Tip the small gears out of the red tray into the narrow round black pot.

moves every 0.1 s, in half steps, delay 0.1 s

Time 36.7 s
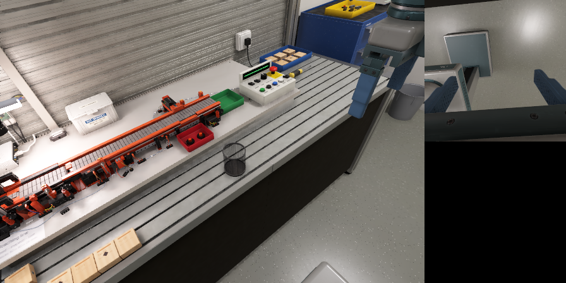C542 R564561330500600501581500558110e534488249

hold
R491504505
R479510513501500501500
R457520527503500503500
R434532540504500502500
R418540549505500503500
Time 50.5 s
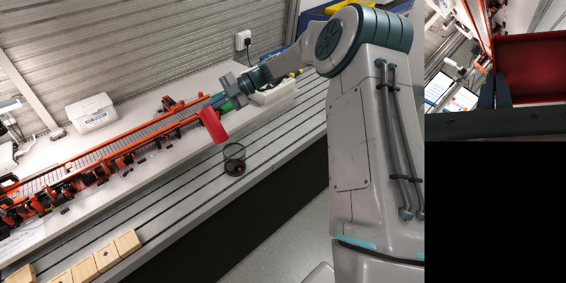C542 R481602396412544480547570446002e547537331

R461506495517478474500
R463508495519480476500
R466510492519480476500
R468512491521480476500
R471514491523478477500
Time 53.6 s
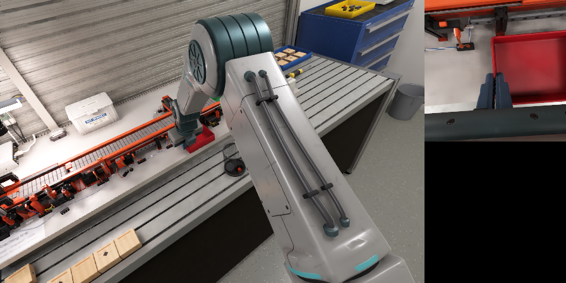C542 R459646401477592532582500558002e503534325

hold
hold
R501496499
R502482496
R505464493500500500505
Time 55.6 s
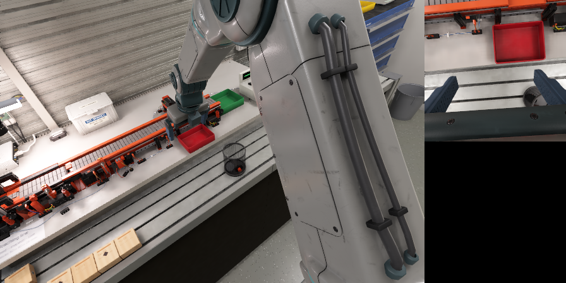C542 R467616389478592532582500558109e513511307

hold
hold
hold
hold
hold
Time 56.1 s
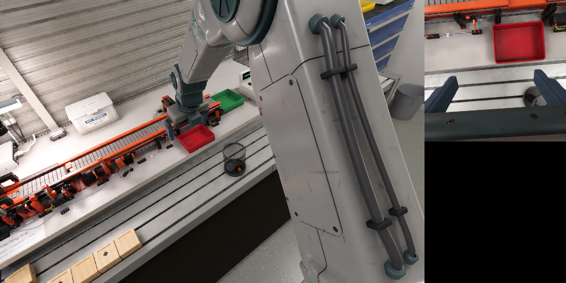C542 R467616389478592532582500558109e513511307

done
